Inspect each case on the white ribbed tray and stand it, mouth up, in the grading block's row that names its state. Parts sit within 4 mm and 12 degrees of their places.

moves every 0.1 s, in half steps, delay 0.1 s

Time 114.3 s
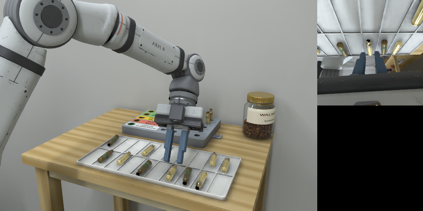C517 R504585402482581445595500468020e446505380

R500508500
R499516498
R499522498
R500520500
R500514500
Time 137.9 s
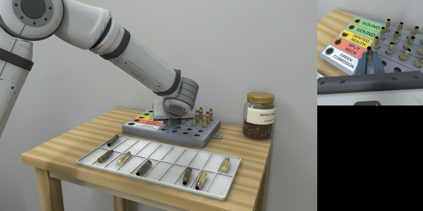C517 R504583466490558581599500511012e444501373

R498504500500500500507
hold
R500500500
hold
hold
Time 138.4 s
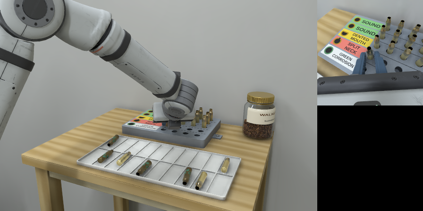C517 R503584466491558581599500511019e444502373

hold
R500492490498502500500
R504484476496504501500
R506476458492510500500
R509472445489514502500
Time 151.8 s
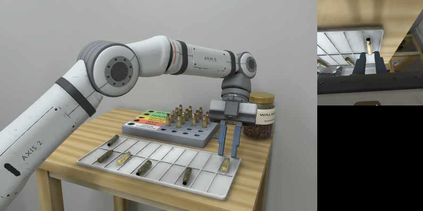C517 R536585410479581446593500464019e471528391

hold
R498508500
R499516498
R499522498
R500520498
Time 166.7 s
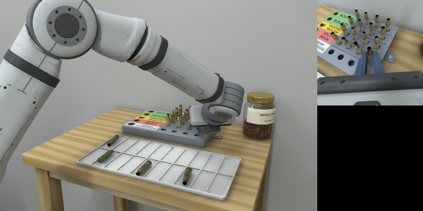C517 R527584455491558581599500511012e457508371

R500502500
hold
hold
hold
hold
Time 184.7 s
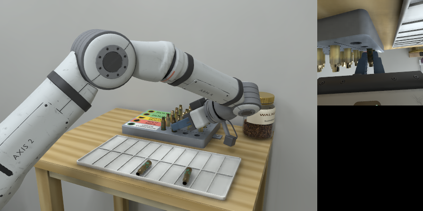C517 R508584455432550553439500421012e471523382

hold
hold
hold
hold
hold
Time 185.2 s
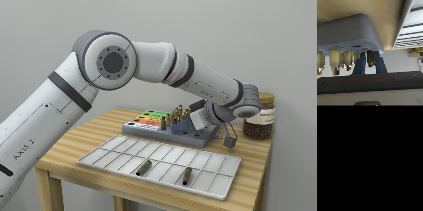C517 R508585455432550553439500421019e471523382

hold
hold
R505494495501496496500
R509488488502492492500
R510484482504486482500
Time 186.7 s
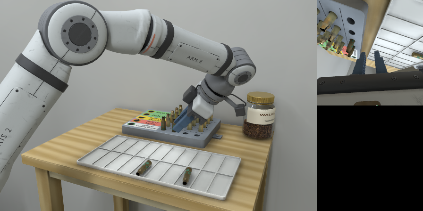C517 R507577438446577534485532406019e459510375

R478496462508474467500
R479498460507474469500
R478500462507474469500
R478500462507476469500
R476500463507474469500
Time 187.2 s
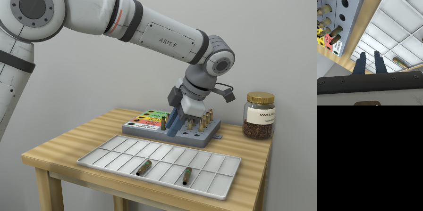C517 R502577428462588530517538409019e445501368

R476502461505474468500
R476504463505474468500
R476504463508476467500
R475504465508476467500
R475506465507474469500
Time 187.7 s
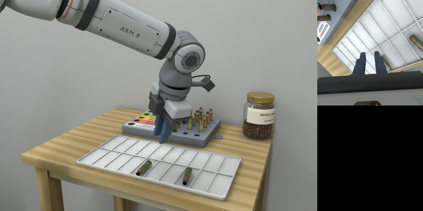C517 R496578418482594530547535419019e429494359

R475510465507474469500
R477512466507474469500
R475514467507474469500
R478516472507474469500
R481518475507476469500
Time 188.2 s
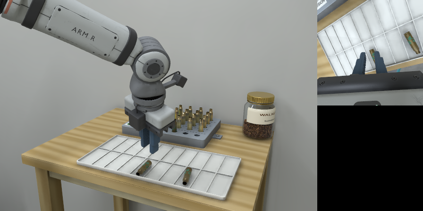C517 R489580410501594535573523435019e412490350

R486518482507476469500
R491518487507476469500
R495516495506478473500
R499510498506482477500
R500506500503488486500
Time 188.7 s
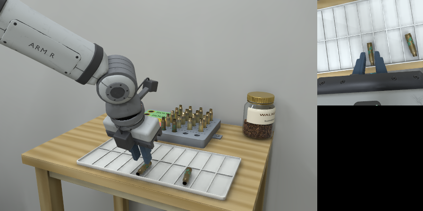C517 R486585405517589543589505454019e401490344

hold
hold
hold
R500506500
R500514500500502500500
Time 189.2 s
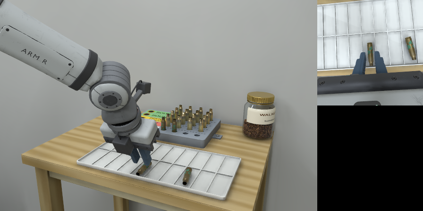C517 R486586405520587545591500459019e400490344

R500520500
R500520500
R500514500
R500508500
hold
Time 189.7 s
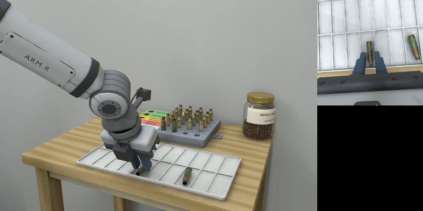C517 R486590405521587545591500458019e402490345

hold
R500500500500500500490
hold
hold
hold
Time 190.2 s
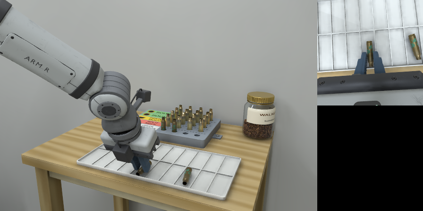C517 R486590405521587545591500458013e403490345

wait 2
R502492500499504506500
R501482502497508512500
R503476505495516519500
R504474507494522527500
R512472511493524531500
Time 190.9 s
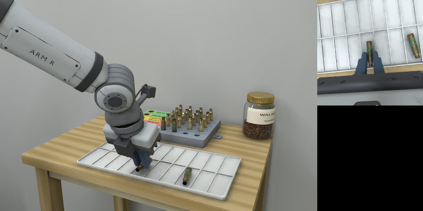C517 R486588406517589542588506453012e403490345

R517470516493526531500
R519470523493526531500
R522472528493526531500
R526478531493524531500
R526480531493524531500
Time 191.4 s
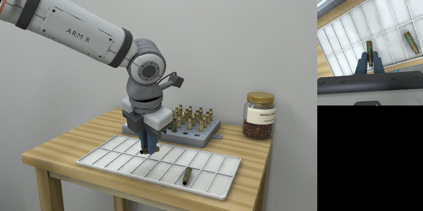C517 R491580410500594534570524433012e414491351

R526484531492526533500
R525486533492526533500
R527488535493526531500
R527490535493524529500
R527492535493524531500
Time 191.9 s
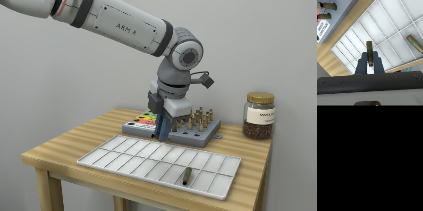C517 R497576419480594529544535417012e430494360

R527494535493526531500
R527494535493526531500
R525496535495526532500
R526498537495526532500
R526500537493524531500
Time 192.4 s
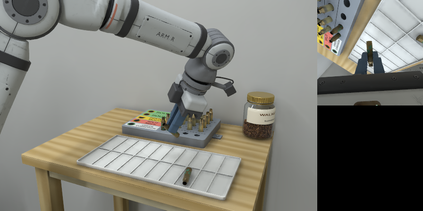C517 R504574428462587530514537408012e447501368

R524500537493524531500
R524500539493526531500
R524502539493526531500
R522504538493526531500
R520506538495526532500
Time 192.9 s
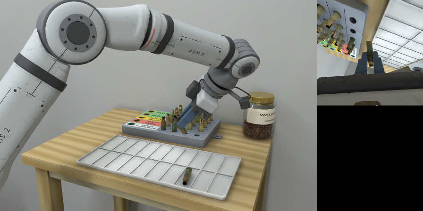C517 R511574437446577534483530406012e461512376

R520506538495526532500
R516508537493526531500
R512510536493526531500
R508508529493526531500
R505508522495524532500
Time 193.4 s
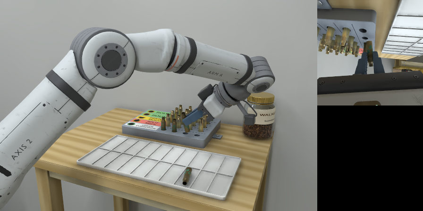C517 R515576447435563543456515412012e472523380

R503508515494522527500
R500506510494518523500
R499502506497512514500
hold
hold
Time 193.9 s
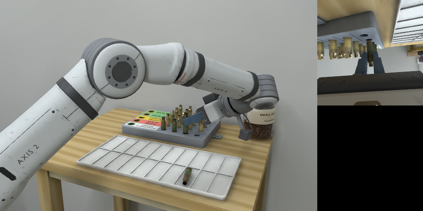C517 R516578451431550552439499421012e475526381

hold
hold
R498504500
R498508500
R498510500
R500510500
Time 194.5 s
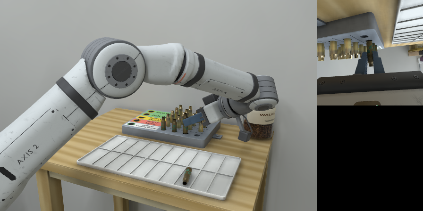C517 R516579451431550553439499421012e475526381

R500510500
R500510500
R500510500
R500512500
R500512500
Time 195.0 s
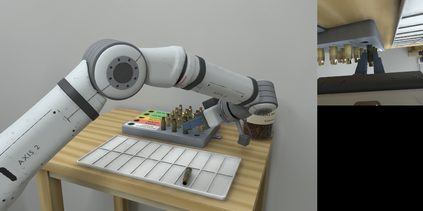C517 R516582451431550553439499421012e476527381

R500510500
R500508500
R498506500500500500510
R498504500500500500507
hold
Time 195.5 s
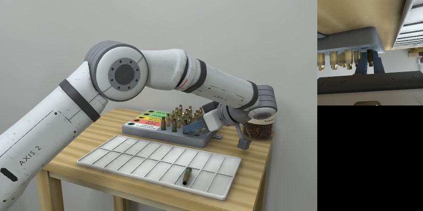C517 R516584451431550553439499421012e476528381

hold
hold
hold
R506494493501496496500
R511488488502492490500
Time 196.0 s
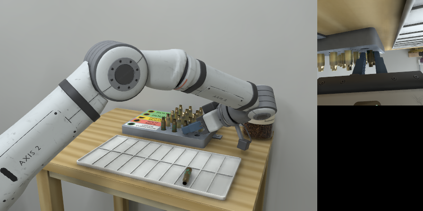C517 R516584451431550553439499421019e476528381

R512486484506486483500
R510486482510478476500
R510484476511474472500
R509482469509474469500
R507484463509474469500
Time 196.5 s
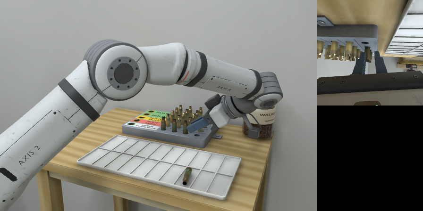C517 R519581446433560545454515412019e476527381

R505486460509474469500
R503490460511474472500
R501490461511474472500
R500492459509474469500
R498492458509474469500
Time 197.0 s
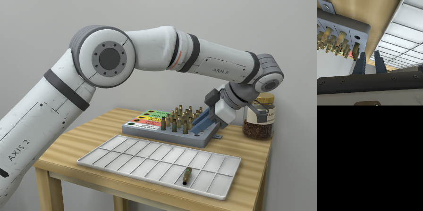C517 R520578436442572537482532407019e471521377

R496492458509474469500
R495496460509474471500
R493496459509474471500
R493498459509474469500
R491498459509474469500
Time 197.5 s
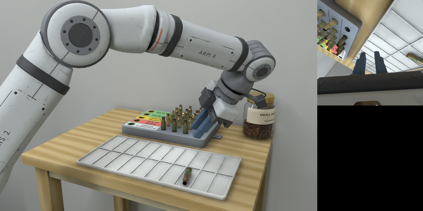C517 R519577425455583531513541410019e462511372

R491500459509474469500
R491500461509474471500
R491500461509474471500
R491502461509474469500
R491504459509474469500
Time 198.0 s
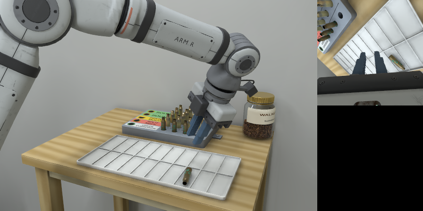C517 R516577415471591530545541420019e451503365

R491504461509474471500
R489506460509474471500
R488508462509472469500
R489510460509474469500
R488512462509474471500
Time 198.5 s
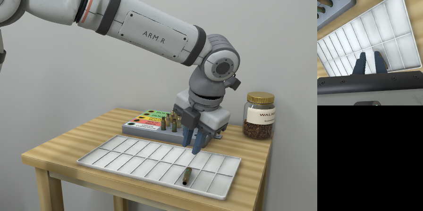C517 R514579405488593534572532438019e438496358

R490514465511474472500
R491516469511474470500
R492518473509474469500
R492518480509474471500
R495518488509474471500
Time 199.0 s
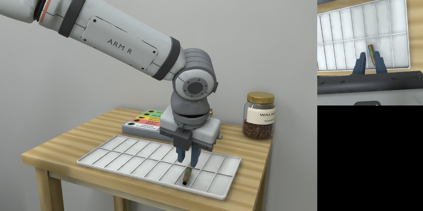C517 R511583397504591541590515459019e427493352

R499514494508476473500
R500510498507482477500
R500504498503490486500
R500502498501496496500
R500500500
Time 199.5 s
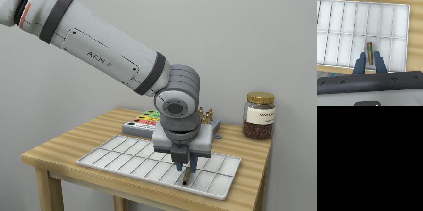C517 R511586396513587548597500474019e422492350

hold
hold
R500508502
R500518502
R500522502
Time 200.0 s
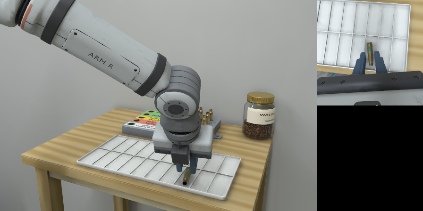C517 R511587396512587548597500475019e423492350

R500518500
R500512500
R500508500
hold
hold
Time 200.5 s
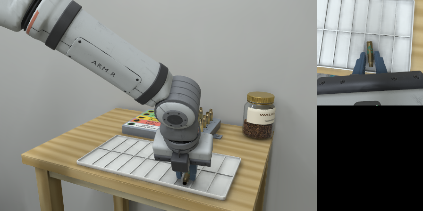C517 R511591396512587548597500475019e425492351

R500500500500500500490
hold
hold
hold
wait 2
R500490500499504504500
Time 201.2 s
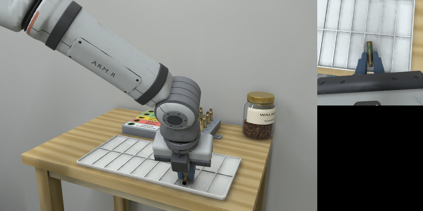C517 R511591396512587548597500475012e425492351

R502482500496508509500
R501476504493516519500
R503476507492522527500
R505474514491526529500
R506470518489526528500
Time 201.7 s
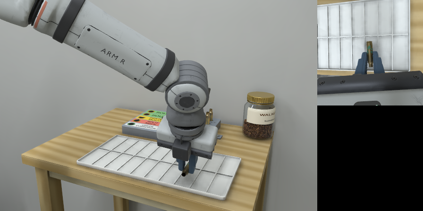C517 R511586397505590542592513462012e426492352

R507470524489526530500
R508474529491526531500
R511478531491526531500
R511480531491526529500
R511482533491526529500
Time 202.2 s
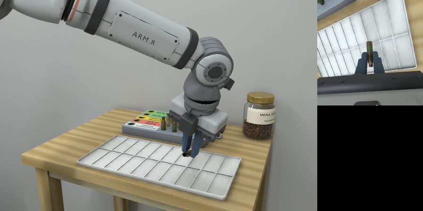C517 R513579404490593534575530440012e434495356

R510486535491526529500
R512488538491526531500
R512490538491526531500
R512492538491526529500
R510492537491526529500
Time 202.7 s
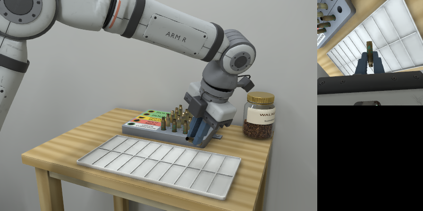C517 R517576413473591530549540423012e446500362

R510494537491526529500
R512494538491526531500
R511496540491526531500
R509498539491526529500
R509500539489526528500
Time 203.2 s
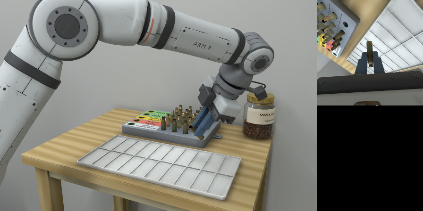C517 R519574423457585531518541411012e459508369

R509498539491526531500
R509500539491526531500
R510502537491526529500
R507504539491526529500
R507504539491526529500
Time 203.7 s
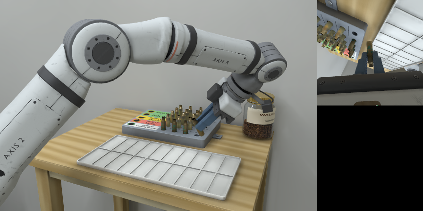C517 R522574433444575535487534407012e469518375

R507506539491526531500
R507506539491526529500
R506510536491526529500
R502510533491526529500
R500508527491526531500
